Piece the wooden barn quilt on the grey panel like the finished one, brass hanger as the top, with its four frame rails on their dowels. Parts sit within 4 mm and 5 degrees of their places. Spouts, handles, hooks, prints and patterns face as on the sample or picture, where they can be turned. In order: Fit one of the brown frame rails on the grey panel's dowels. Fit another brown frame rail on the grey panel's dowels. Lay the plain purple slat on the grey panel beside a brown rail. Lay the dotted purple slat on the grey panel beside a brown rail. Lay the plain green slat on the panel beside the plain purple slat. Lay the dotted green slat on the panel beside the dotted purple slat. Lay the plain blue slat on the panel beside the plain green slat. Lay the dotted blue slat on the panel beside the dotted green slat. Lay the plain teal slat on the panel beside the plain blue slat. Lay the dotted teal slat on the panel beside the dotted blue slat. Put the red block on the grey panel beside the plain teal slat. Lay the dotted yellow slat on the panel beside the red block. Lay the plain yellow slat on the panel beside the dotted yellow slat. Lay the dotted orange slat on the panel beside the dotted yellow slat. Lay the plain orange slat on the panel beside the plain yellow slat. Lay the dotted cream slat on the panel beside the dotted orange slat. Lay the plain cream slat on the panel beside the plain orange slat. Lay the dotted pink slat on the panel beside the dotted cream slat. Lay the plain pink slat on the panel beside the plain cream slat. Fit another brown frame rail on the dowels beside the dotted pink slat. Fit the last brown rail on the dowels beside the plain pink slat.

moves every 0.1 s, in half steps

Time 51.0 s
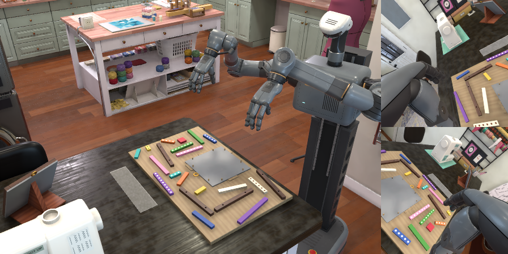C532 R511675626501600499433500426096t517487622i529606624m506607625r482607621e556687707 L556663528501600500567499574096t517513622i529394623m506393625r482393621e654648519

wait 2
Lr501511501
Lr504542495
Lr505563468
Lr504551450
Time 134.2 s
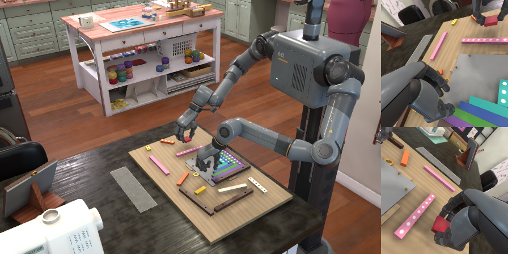C532 R489732603498600497417497444030t517524624i526570625m506571625r487540559e559681695 L513732546515599505598486483025t517474624i525433625m506432625r487459567e611684501

R556498418r500501498 L482500457502536510500
R556500418 L482500457502534510500
R556502418 L482500457502534510500
R555500420r500501499 L482498457501536512500
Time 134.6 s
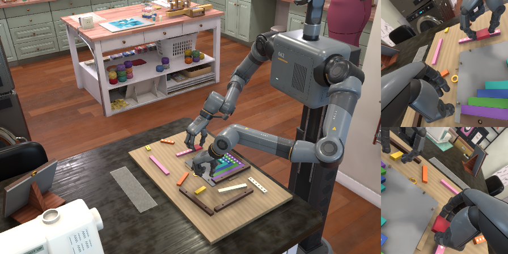C532 R501732585497600497417496444030t517524624i526570625m506571625r487541558e559691684 L508732537509600503591493458025t517474624i525433625m506432625r487459567e610678495

R557500421e496532442 L482500457501536512500
R557502419e495530439 L482504457502536510500
R554506422e501528437 L482510457502534510500
R543506439e504520448 L486514466500530509500
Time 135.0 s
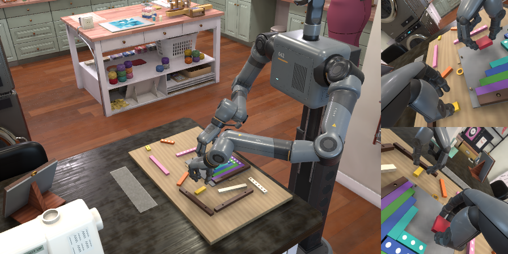C532 R513733568497600498417497444030t517524624i526570625m506571625r487542557e559698670 L504733527502600503577501436025t517474624i525433625m506432625r487459567e607673493

R529506457 L490516479500526509500
R515504479 L496510491500516504500
hold
hold
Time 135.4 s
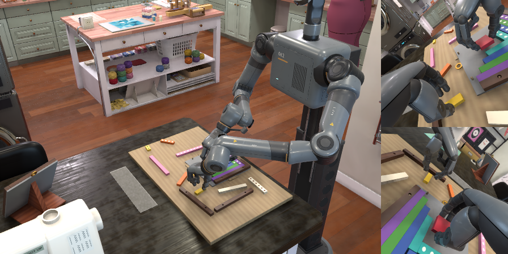C532 R517733562497600498417497444030t517524624i526570625m506571625r487542557e560700665 L503735524498600504568504427025t517474624i525433625m506432625r487459567e605672494

hold
R500508500500502500500
R500516500500504500500t500508498i500495499m500496499
R500520500t500503500i500498500m500499500
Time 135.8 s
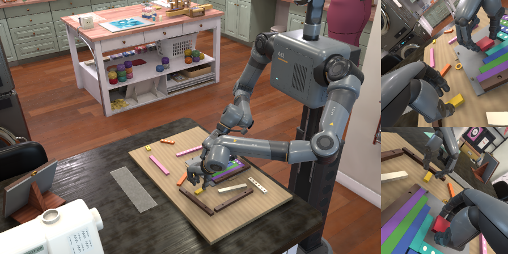C532 R517735562497600498416497445030t516524624i526570625m506571625r487542557e560700665 L503735524499600503568503427025t517474624i525433625m506432625r487459567e605672494

R501518498t500499500i500501500m500501500
R501510498t500499500i500502500m500501500
R501504498t500499500i500502500m500502500
Rt500498500i500503500m500503500
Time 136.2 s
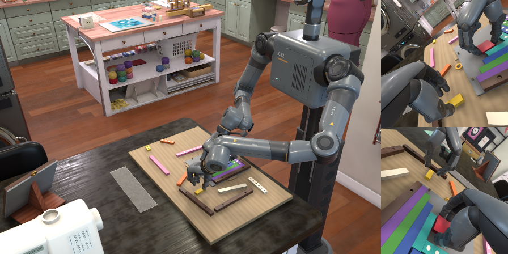C532 R517738562497600498416497446033t516522624i526572625m506572625r487542557e561700665 L503735524499600503568503427025t517474624i525433625m506432625r487459567e605672494

Rt501496500i500505500m500504500r500499501
R500500500i500504500r500499505
Ri500502500m500501500r500499505
R500500500501500498500r500499506 L500500500
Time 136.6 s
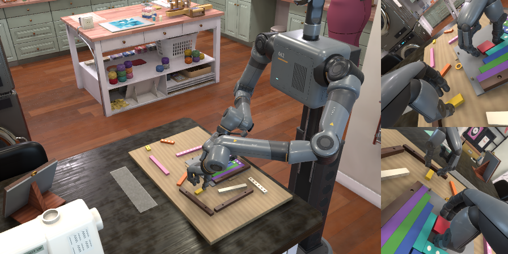C532 R517738562497600498416497446041t517518624i526576625m506576625r487541561e561700665 L503735524499600503568503427025t517474624i525433625m506432625r487459567e605672494

R498496499506500488500r500499505
R496494498514498478500
R496492495519498472500r500500502
R496492495518498473500i500499500r500500501
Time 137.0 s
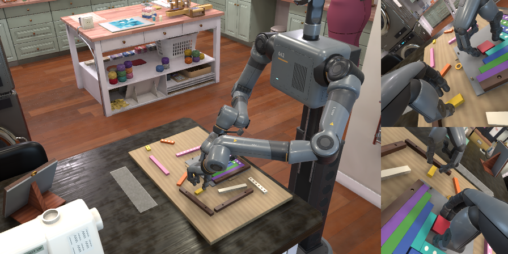C532 R517737562512599506417513445041t517518624i526576625m506576625r487540566e557700659 L503735524499600503568503427025t517474624i525433625m506432625r487459567e605672494

R507494504511498483500
R519496512
R524498515
R522498514
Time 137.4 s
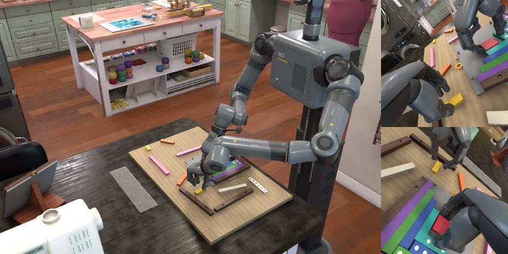C532 R520736564519598511419522445041t517518624i526575625m506576625r487540566e556700658 L503735524499600503568503427025t517474624i525433625m506432625r487459567e605673494

R516500508
R508500502
R497486494
R485472490t500503500i500496500m500496500
